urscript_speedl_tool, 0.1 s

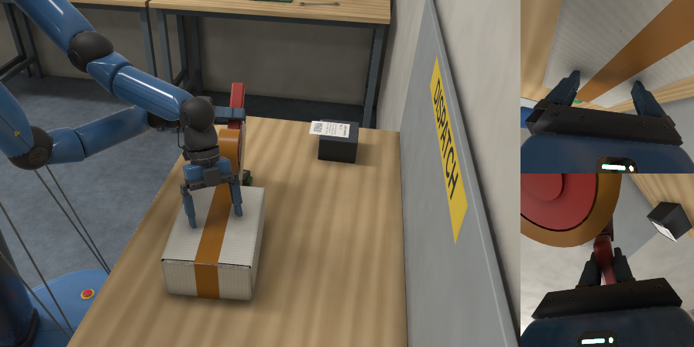R -50 629 1098, 100 -1 -10, 7 77 63, 26. L -97 715 814, 15 91 -38, 93 0 37, 93. Base. Camera 837, 0 59 81, 100 0 0

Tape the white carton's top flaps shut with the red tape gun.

speedl(in_tool([0.008, -0.043, -0.008, -0.01, -0.01, 0.32]), a=5) # right
rq_move(254) # right
speedl(in_tool([0.000, 0.000, 0.000, 0.00, 0.00, 0.00]), a=5) # left
rq_move(1) # left
set_base([0.000, 0.000, 0.00])
